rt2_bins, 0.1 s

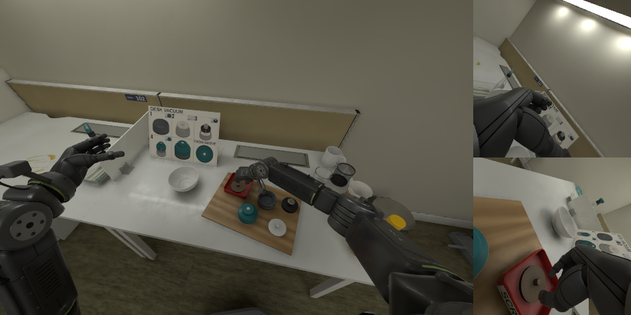R 616 -91 88, 31 -11 -95, 31 95 -1, 13, tips 13 22 104, 13 59 105, 6 37 62, -9 34 55, -18 33 50. L 477 254 458, 67 -74 -11, -74 -68 4, 81, tips 13 10 103, 18 -89 104, 3 -89 105, -11 -90 102, -24 -88 86. Base. Camera 136 -8 718, 71 -8 -69, -11 -99 0

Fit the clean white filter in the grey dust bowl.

0 113 118 128 128 129 124 203 128 128 128 128 128 128 128 128 128 128 128 128 128 128 128 128 128 128 128 128 128 0 128 128 128 128 128 128 128 128 128 128 128 128 128 128 128 128 128 128
